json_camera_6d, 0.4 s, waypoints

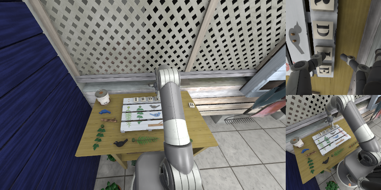R 152 -6 1029, 0 71 71, -6 -70 71, 45, tips 0 -36 176, 30 123 158, 0 32 178, -30 124 157. Base. Camera 811, 0 -70 -71
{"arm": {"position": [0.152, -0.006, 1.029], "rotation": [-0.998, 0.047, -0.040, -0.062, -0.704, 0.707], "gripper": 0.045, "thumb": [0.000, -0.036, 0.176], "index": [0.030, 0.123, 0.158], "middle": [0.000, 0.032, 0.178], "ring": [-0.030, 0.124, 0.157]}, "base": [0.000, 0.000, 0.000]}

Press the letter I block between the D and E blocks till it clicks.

{"arm": {"position": [0.152, 0.007, 1.043], "rotation": [-0.998, 0.047, -0.041, -0.062, -0.708, 0.703], "gripper": 0.042, "thumb": [0.000, -0.034, 0.176], "index": [0.030, 0.125, 0.157], "middle": [0.000, 0.032, 0.179], "ring": [-0.030, 0.125, 0.156]}, "base": [0.000, 0.000, 0.000]}
